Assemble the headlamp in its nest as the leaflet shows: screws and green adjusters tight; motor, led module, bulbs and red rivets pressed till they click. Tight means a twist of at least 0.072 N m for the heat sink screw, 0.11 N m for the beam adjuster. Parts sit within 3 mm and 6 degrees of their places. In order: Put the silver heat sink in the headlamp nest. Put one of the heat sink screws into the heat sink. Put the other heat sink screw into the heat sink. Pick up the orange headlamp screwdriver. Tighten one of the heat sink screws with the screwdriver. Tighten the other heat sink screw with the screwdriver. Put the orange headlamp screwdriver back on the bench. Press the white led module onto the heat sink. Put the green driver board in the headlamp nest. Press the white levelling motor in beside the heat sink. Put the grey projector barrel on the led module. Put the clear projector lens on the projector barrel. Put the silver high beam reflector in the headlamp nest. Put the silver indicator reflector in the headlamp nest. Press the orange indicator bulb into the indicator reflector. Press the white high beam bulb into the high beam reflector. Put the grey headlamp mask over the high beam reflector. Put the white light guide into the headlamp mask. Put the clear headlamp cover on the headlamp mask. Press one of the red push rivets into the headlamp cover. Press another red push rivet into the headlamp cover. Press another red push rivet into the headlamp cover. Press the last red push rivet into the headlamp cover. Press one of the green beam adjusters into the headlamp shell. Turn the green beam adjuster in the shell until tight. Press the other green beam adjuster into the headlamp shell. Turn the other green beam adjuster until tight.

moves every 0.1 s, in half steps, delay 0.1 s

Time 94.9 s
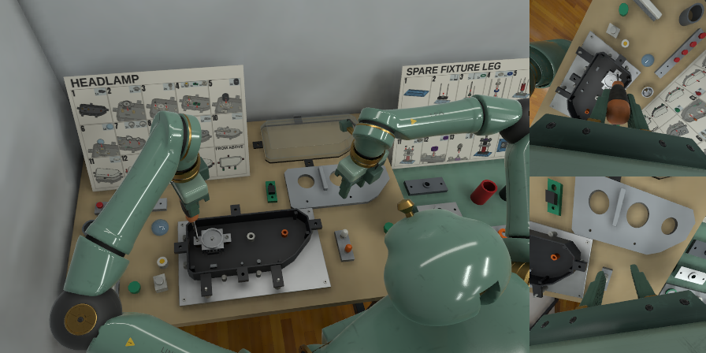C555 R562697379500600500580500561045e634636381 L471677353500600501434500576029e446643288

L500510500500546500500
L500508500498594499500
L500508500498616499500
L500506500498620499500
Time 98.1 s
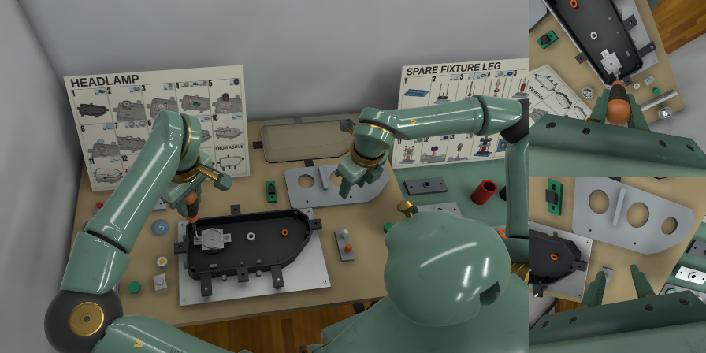C555 R562697379500600500580500561045e634636381 L471677353499600499449499414029e450632285

L501500498502382501500
L501498498502382501500
L502498501502382501500
L502498501500382500500
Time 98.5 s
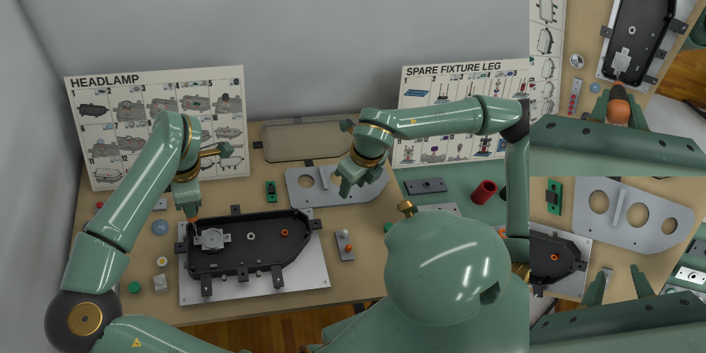C555 R562697379500600500579500561045e634636381 L471677353500600500535500406029e449633285

L500500500500382500500e498504499
L501500498502382501500
L501498498502382501500
L502498501500380500500
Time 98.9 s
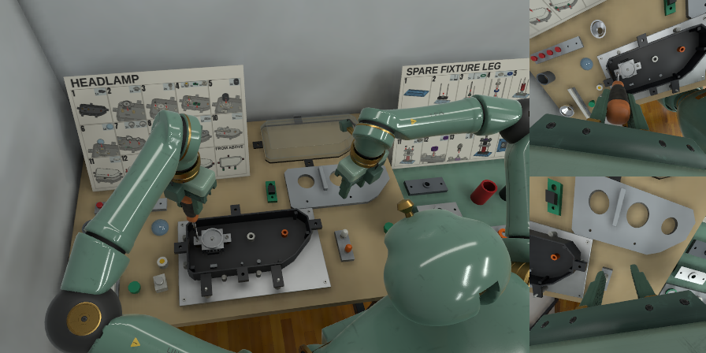C555 R562697379500600500579500561045e634636381 L472677353500600500595500468029e449635285

L502498501500382500500
L500498500499382502500
L501500498499380502500
L501500498502380501500
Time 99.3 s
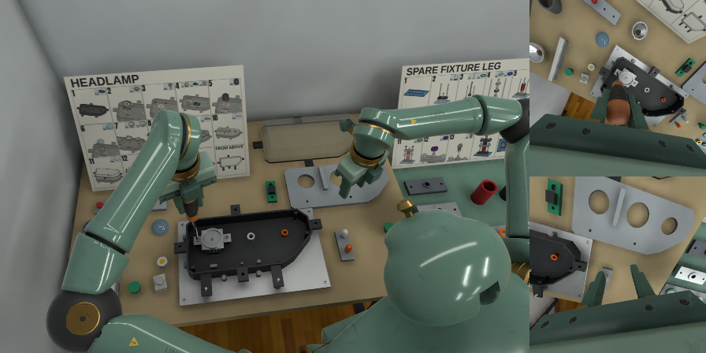C555 R562697379500600500580500561045e634636381 L471677353500600500584500554029e448637286

L501500498502382501500
L500498500500384500500
L500498500500384500500
L501498498500382500500e499506504
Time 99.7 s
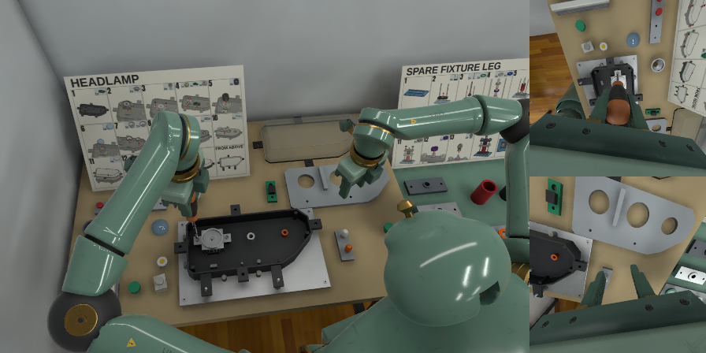C555 R562697379500600500580500561045e634636381 L471677353500600500511500599029e447640287

L501500498500382500500
L501500498500390500500
L501506498500430500500
L501512498500484500500
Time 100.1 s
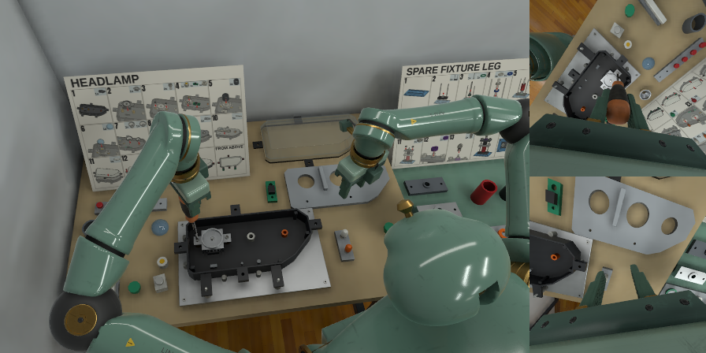C555 R562697379500600500579500561045e634637381 L471678353500600500434500575029e446642288

L500510500500546500500
L500508500498594499500
L500506500498616499500
L501506498500620500500
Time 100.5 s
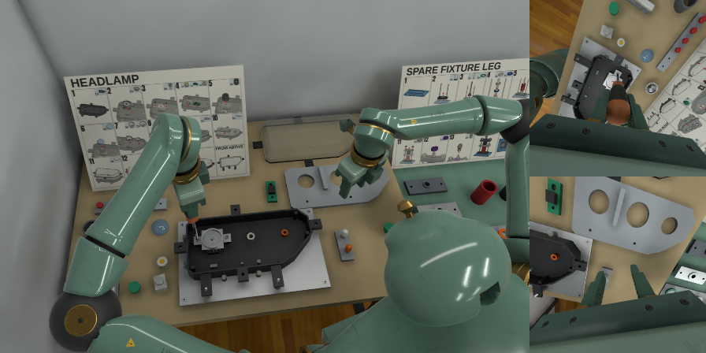C555 R562697379500600500580500561045e634637381 L471679353500600500481500598029e446642288

L501506498500620500500
L500506500498622499500
L500506500498622499500
L501506498499620498500
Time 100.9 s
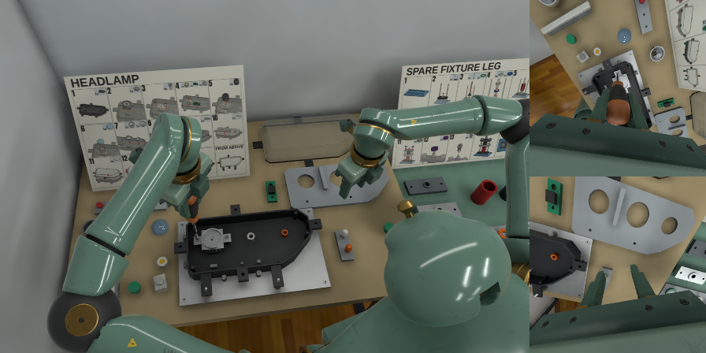C555 R562697379500600500580500561045e634637381 L472679353500600500557500582029e447640287

L501506498499618498500
L501506498499620498500
L501506498498620499500
L501506498498620499500
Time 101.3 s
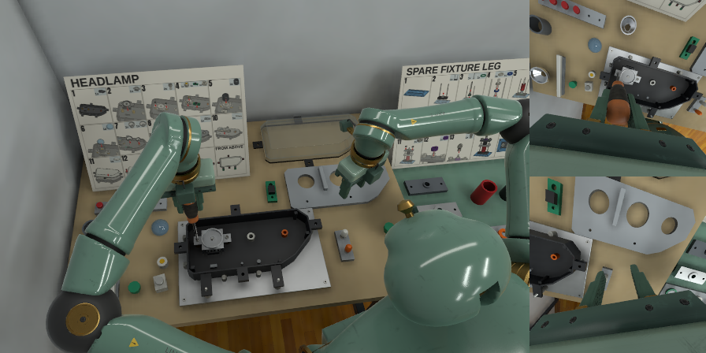C555 R562697379500600500579500561045e634637381 L471679353500600500600500508029e448638286

L501506498499620498500
L501506498499622498500
L501506498499620498500
L501506498498620499500
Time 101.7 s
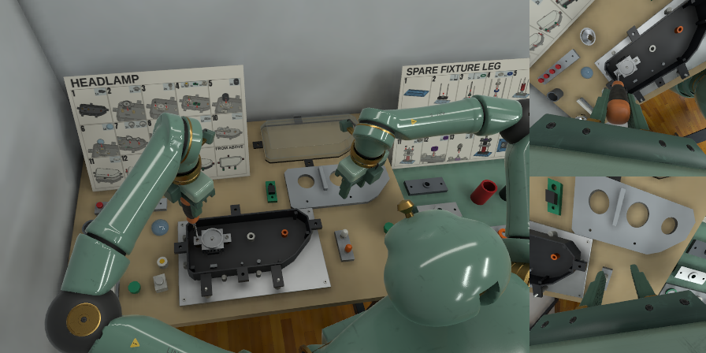C555 R562697379500600500579500561045e634637381 L472679353499600500568500427029e448636285

L501506498498620499500
L499506498498620499500
L498506499496622499500
L498506499496620499500
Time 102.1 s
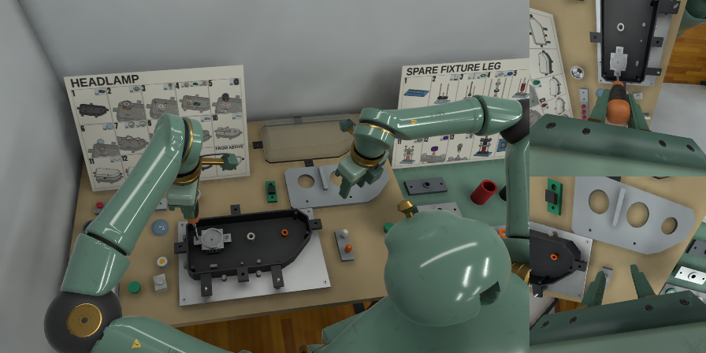C555 R562697379500600500580500561045e634637381 L472679353499600501486500401029e449634285

L499506498498620499500
L499506498498612499500e504490495
L501506498498572499500
hold
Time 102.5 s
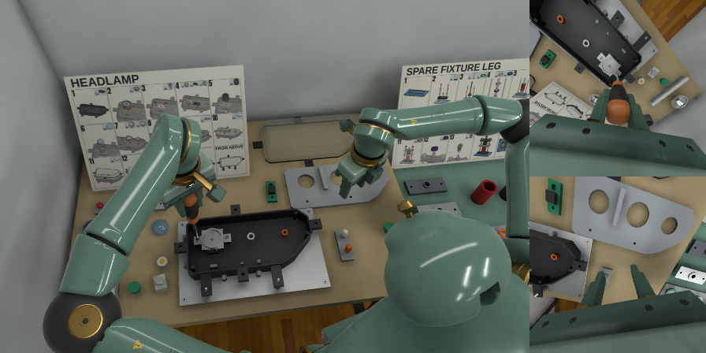C555 R562697379500600500579500561045e634636381 L471679353500600501418500443029e449632284

hold
hold
L499496498
L499490498498494499500
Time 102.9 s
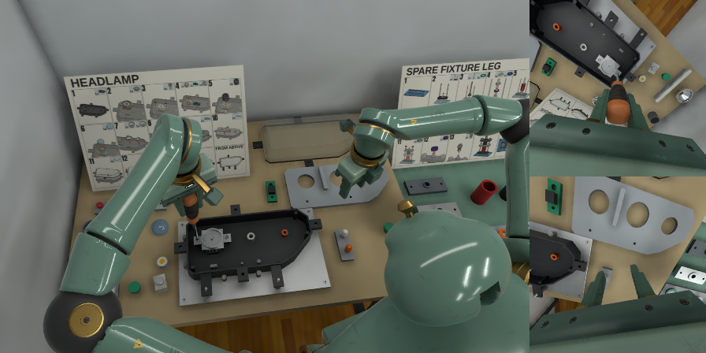C555 R562697379500600500580500561045e634637381 L471679353500600501415500447029e450632284

L501488498498452499500
L502494499499406502500
L502498499501386502500
L500498500502384501500
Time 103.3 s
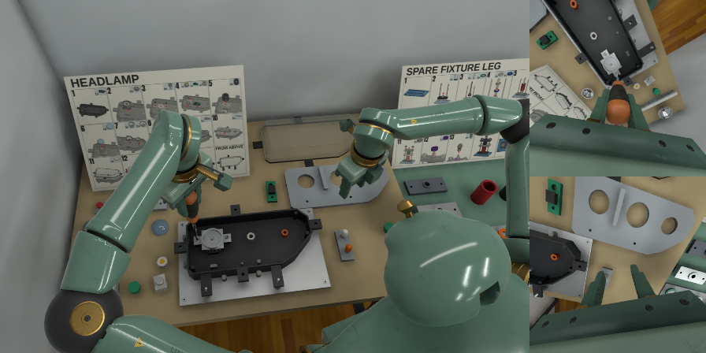C555 R562697379500600500579500561045e634636381 L471677353499600499449499414029e450632284

L501498498502382501500
L502500499500382500500
L502500499502382501500
L502498501502382501500
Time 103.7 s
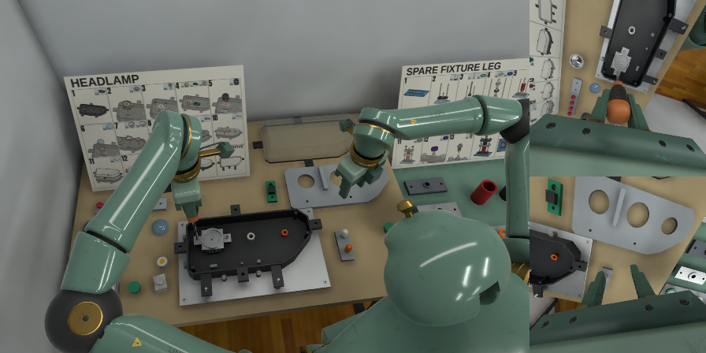C555 R562697379500600500579500561045e634636381 L472677353500600499535499406029e449634285

L500498500500382500500e499502502
L500498500500380500500
L501498498502382501500
L501500498502382501500
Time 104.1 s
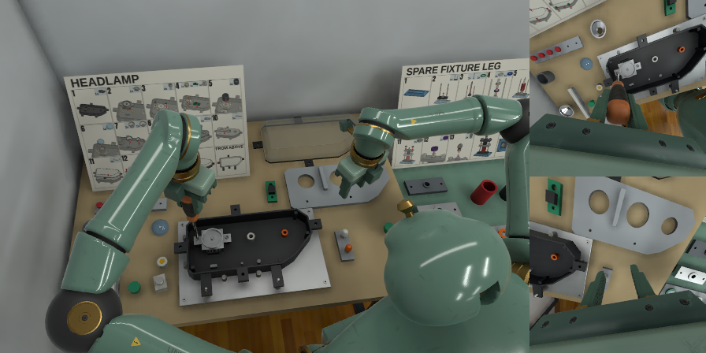C555 R562697379500600500580500561045e634636381 L472677353500600500598500479029e448635286

L501500498500382500500
L502498501500382500500
L502498501499382502500
L500498500499382502500
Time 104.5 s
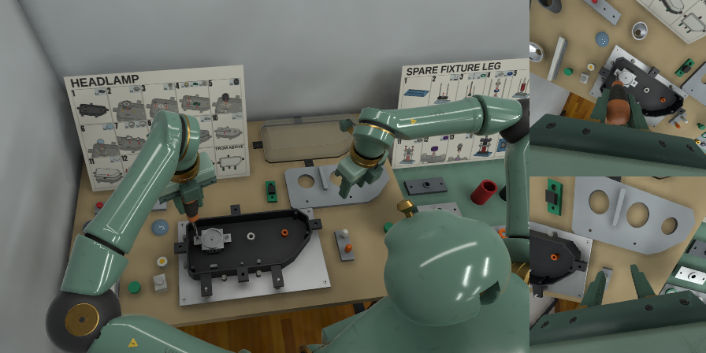C555 R562697379500600500580500561045e634636381 L472677353501600500584499554029e448637286

L501500498500382500500
L501500498500382500500
L501498498500382500500
L500498500502382501500e499506504
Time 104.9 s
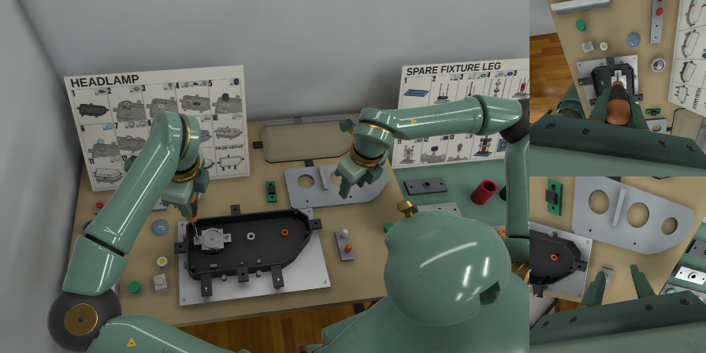C555 R562697379500600500579500561045e634636381 L471677353501600500510500599029e447640287

L501500498500382500500
L501500498500390500500
L501506498500432500500
L501514498500484500500
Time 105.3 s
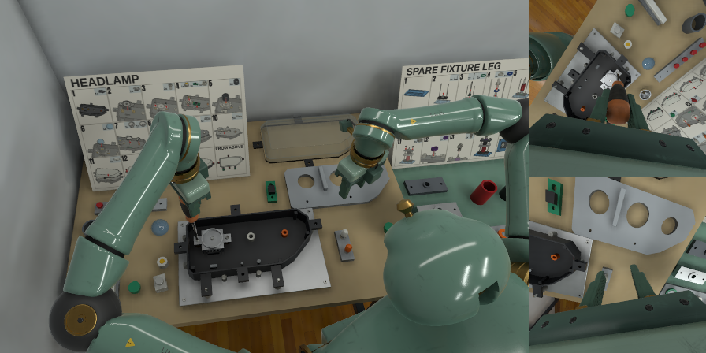C555 R562697379500600500579500561045e634637381 L471678353500600501434500575029e446642288

L500510500500546500500
L500508500498594499500
L500506500498614499500
L501506498500618500500
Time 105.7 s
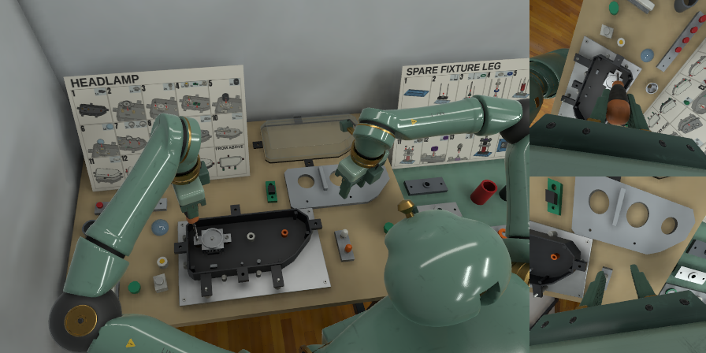C555 R562697379500600500580500561045e634637381 L471679353501600500471500596029e446642288

L501506498500622500500
L500506500498620499500
L500506500498620499500
L500506500501620498500
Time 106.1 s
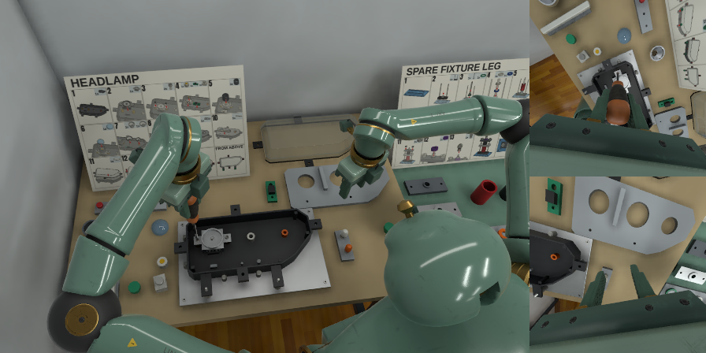C555 R562697379500600500580500561045e634637381 L472679353500600499565500576029e447639287

L501506498501620498500
L500506500501620498500
L500506500498620499500
L501506498499622498500
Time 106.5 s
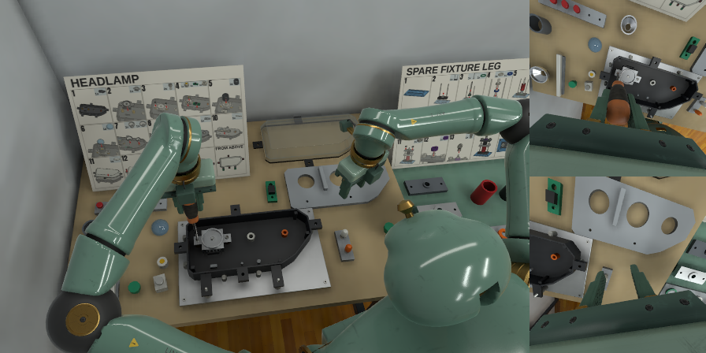C555 R562697379500600500579500561045e634637381 L472679353500600499600500508029e448638286

L501506498501622498500
L501506498499620498500
L500506500499620498500
L501506498499620498500
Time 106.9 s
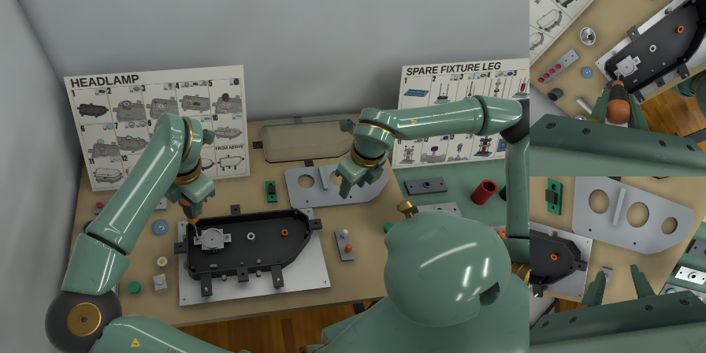C555 R562697379500600500579500561045e634637381 L471679353499600500568500427029e448636286

L501506498499620498500
L501506498499620498500
L501506498497622497500
L501506498496620499500e505488497
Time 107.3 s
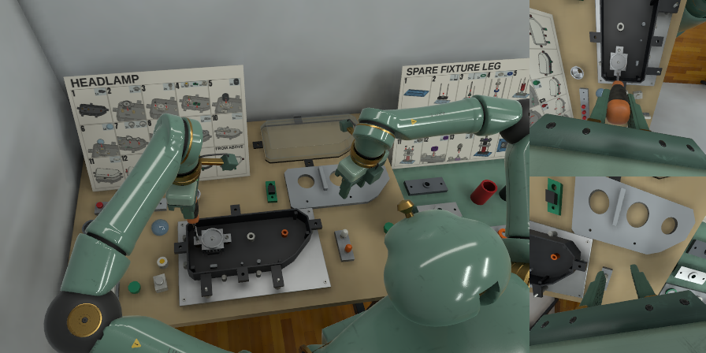C555 R562697379500600500579500561045e634637381 L471679353499600500486500401029e449634285

L501506498498620499500
L499506498498612499500
L498506499496572499500
hold
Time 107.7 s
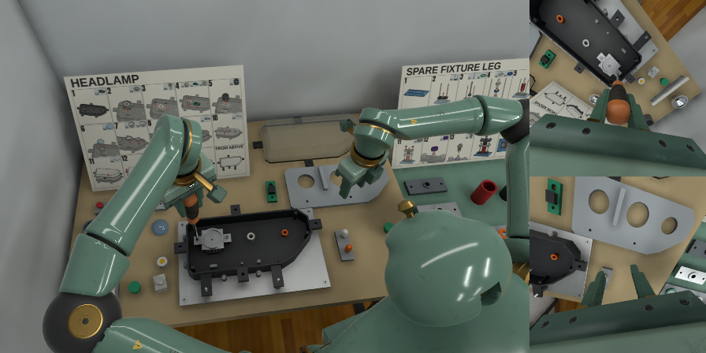C555 R562697379500600500580500561045e634636381 L471679353500600501416500446029e450632284

L501506498
hold
L501504498
L501496498498502499500
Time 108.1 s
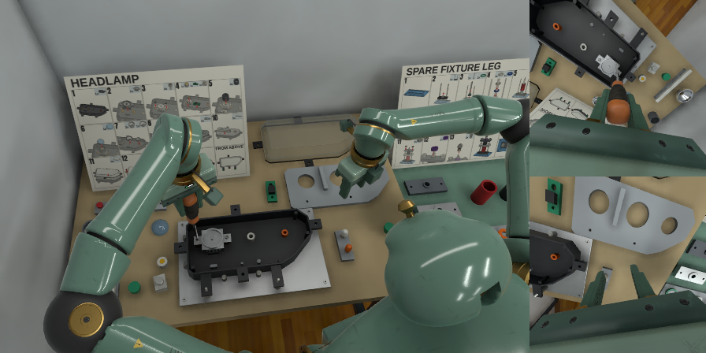C555 R562697379500600500580500561045e634636381 L471679353500600501415500447029e450632284

L501490498498494499500
L501488496500452500500
L501492496499406502500
L501498498500386500500
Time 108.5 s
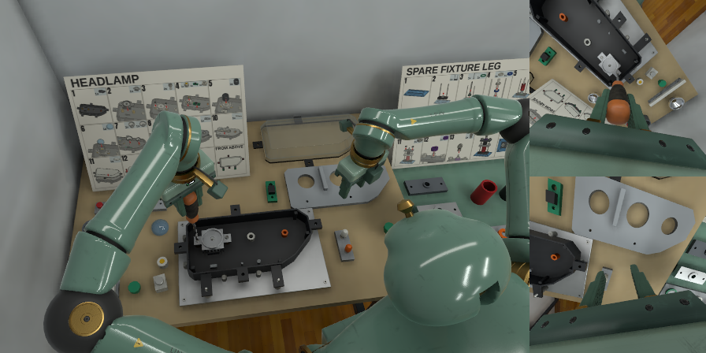C555 R562697379500600500579500561045e634636381 L471677353499600499440499420029e450632284

L500500500502382501500
L502500499502380501500
L502498499502382501500
L502498501502382501500
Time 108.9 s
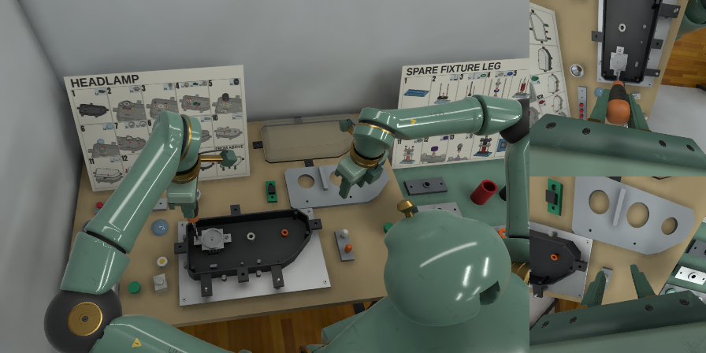C555 R562697379500600500579500561045e634636381 L471678353500600500513500401029e449633285

L500500500500382500500e499502502
L501498498500384500500
L502498499502382501500
L502500501502382501500
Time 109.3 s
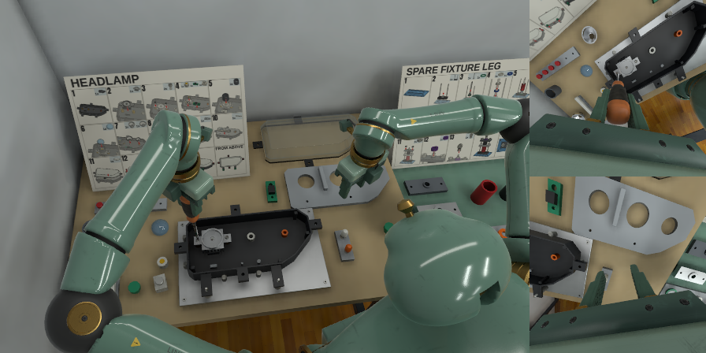C555 R562697379500600500580500561045e634636381 L472677353500600500585499448029e449634285

L500500500500382500500
L500498500500382500500
L501498498500380500500
L501498498499380502500
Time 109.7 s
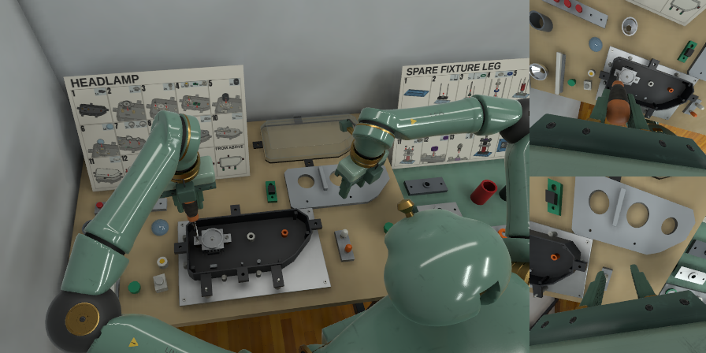C555 R562697379500600500580500561045e634636381 L472678353501600500590499544029e448638286

L500498500499382502500
L500500500500384500500
L501500498500382500500
L501498498500382500500e499506504
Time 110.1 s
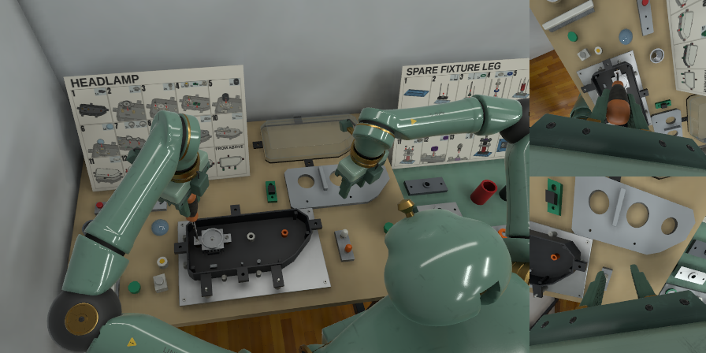C555 R562697379500600500580500561045e634636381 L471678354501600500532500595029e447640287

L501498498502382501500
L501498498499384502500
L501500498500390500500
L500508500500432500500
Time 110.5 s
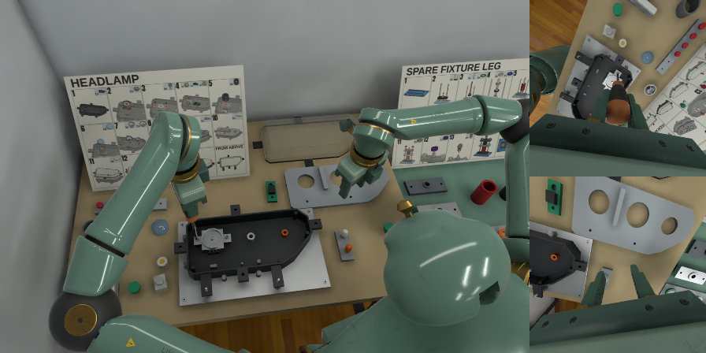C555 R562697379500600500580500561045e634636381 L471678353500600500439500579029e446642288

L501514498500484500500
L501510498500546500500
L500508500500594500500
L500506500498616499500
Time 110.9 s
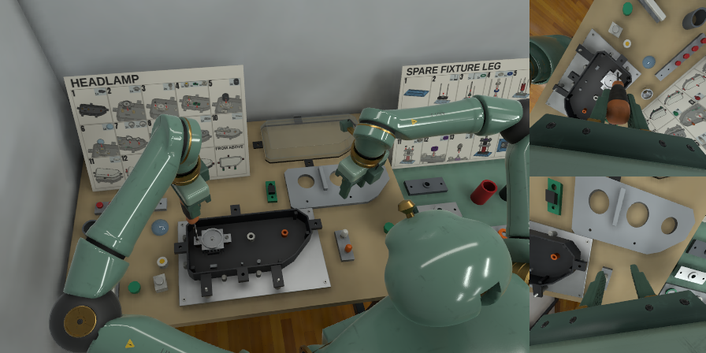C555 R562697379500600500579500561045e634636381 L472679353500600501451499587029e446643288

L500506500498620499500
L500506500500622500500
L500506500500622500500
L500506500500620500500
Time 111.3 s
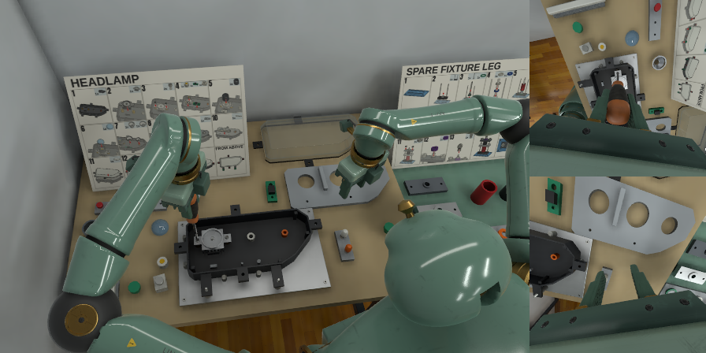C555 R562697379500600500579500561045e634637381 L472679353500600500547500588029e447640287

L500506500500620500500
L500506500501620498500
L500506500501620498500
L500506500501620498500
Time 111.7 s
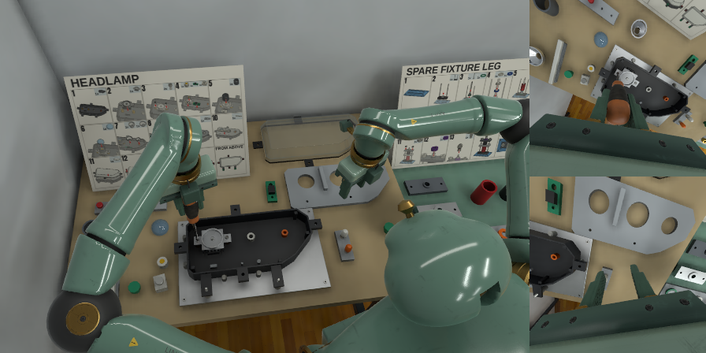C555 R562697379500600500579500561045e634637381 L472679353500600499598500519029e448638286

L501506498501620498500
L501506498501620498500
L500506500499622498500
L500506500499620498500
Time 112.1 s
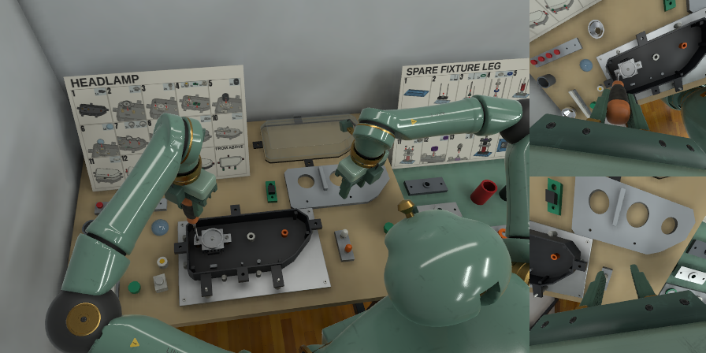C555 R562697379500600500579500561045e634637381 L472679353499600500583500444029e448636286

L501506498499620498500
L501506498499620498500
L501506498499620498500e504490495
L500506500499620498500
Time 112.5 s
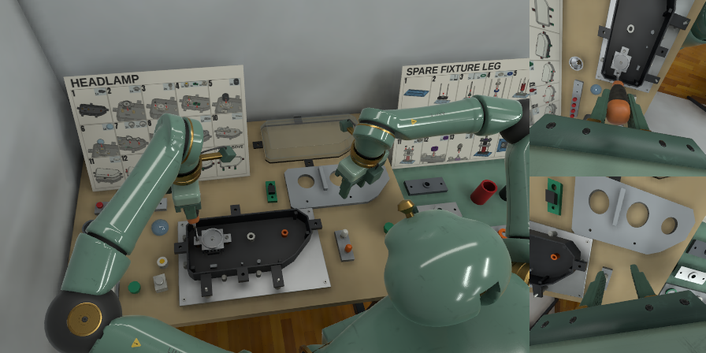C555 R562697379500600500580500561045e634637381 L471679353499600500508500400029e449635285

L501506498499622498500
L501506498498620499500
L501506498498612499500
L500506500498572499500
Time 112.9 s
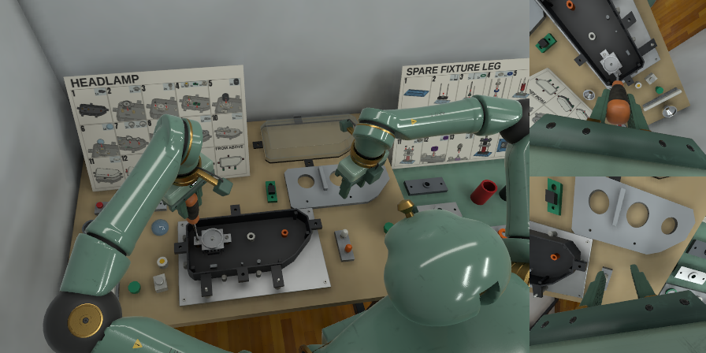C555 R562697379500600500580500561045e634637381 L471679353499600501428500431029e449633284

L498506499498526499500
hold
hold
hold
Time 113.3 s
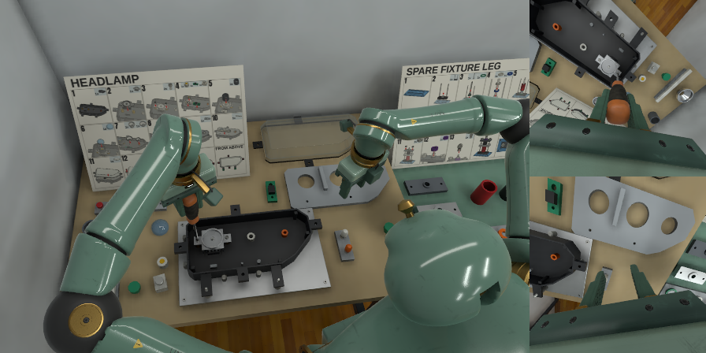C555 R562697379500600500580500561045e634637381 L471679353500600501415500447029e450632284

L501496498
L501490498498492499500
L501488498498452499500
L502492499499406502500
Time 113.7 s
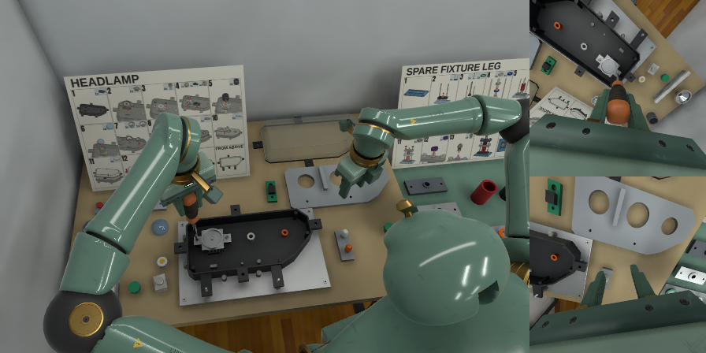C555 R562697379500600500579500561045e634637381 L471678353500600500424500435029e450632284

L502498499501386502500
L501500498502384501500
L501500498502382499500
L501498498500380500500e499502502
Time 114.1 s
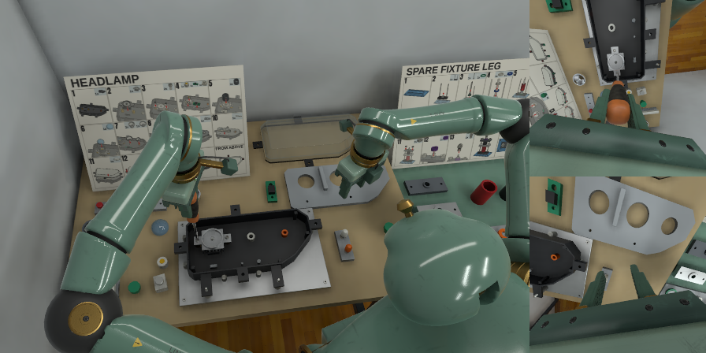C555 R562697379500600500579500561045e634636381 L471678353500600500491500400029e449633285

L502498501500382500500
L502498501502382501500
L501500498502382501500
L501500498500384500500
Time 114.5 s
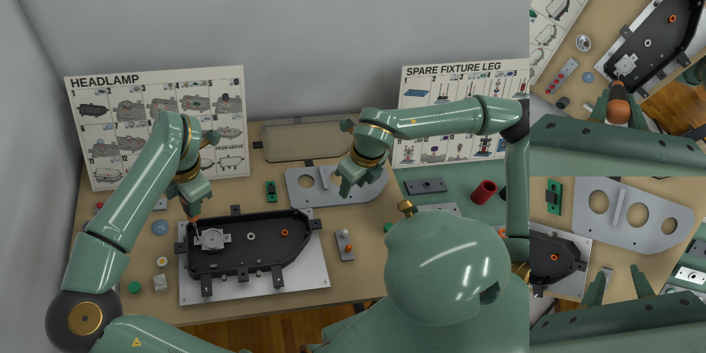C555 R562697379500600500580500561045e634636381 L472678353500600500579500439029e449635285

L502498501500382500500
L502498501499382502500
L501498498499380502500
L501498498502382501500
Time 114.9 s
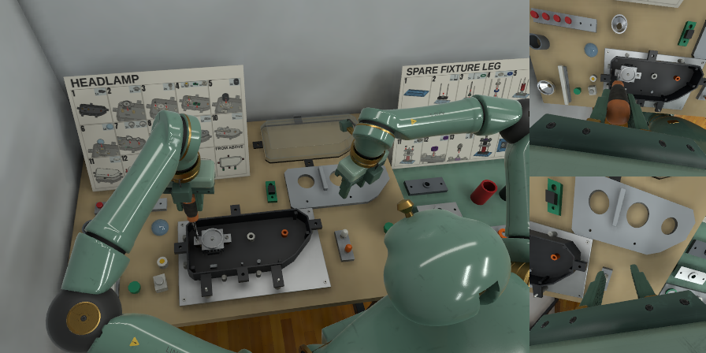C555 R562697379500600500580500561045e634636381 L472678353500600499599500512029e448636286

L500500500502382501500e498506501
L500500500500382500500
L501498498500382500500
L501498498500380500500
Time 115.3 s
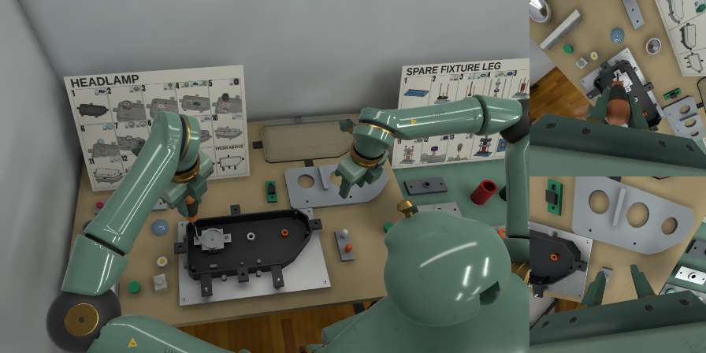C555 R562697379500600500580500561045e634636381 L471678353501600500552499586029e447638286

L501498498500384500500
L500500500499384502500
L500500500499382502500
L501500498500390500500
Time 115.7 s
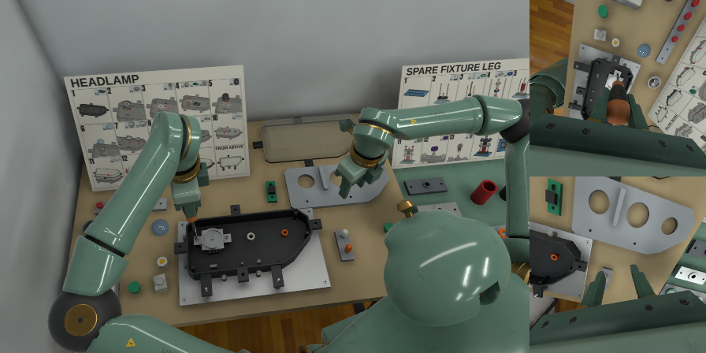C555 R562697379500600500580500561045e634636381 L471678353500600500467500594029e447641287

L501506498500430500500
L501514498500482500500
L501510498500540500500
L501506498500586500500
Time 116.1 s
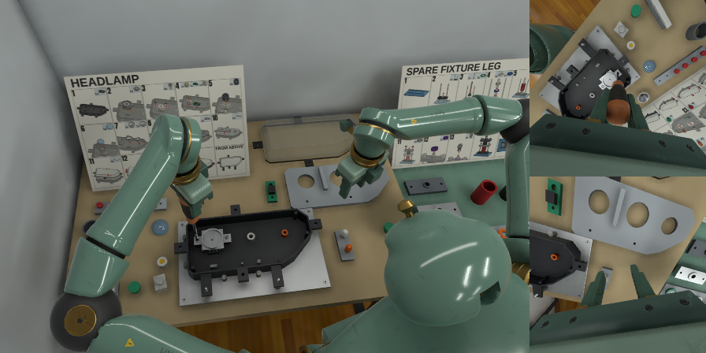C555 R562697379500600500580500561045e634636381 L472679353500600501441499581029e446644288

L500506500498606499500
L500506500498610499500
L500506500500610500500
L501506498500608500500
